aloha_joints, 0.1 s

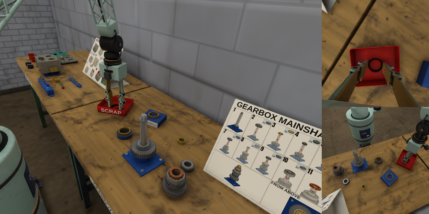R joints -23 42 123 0 15 -4, 619 246 32, 0 0 -100, 44 -90 0, 58. Torso joints 153. Camera 168 -640 578, 58 65 -50, 76 -64 5
[-0.396, 0.738, 2.138, 0.002, 0.262, -0.062, 0.33, 0.153]

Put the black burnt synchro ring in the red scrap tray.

[-0.396, 0.739, 2.138, 0.002, 0.261, -0.063, 0.48, 0.153]
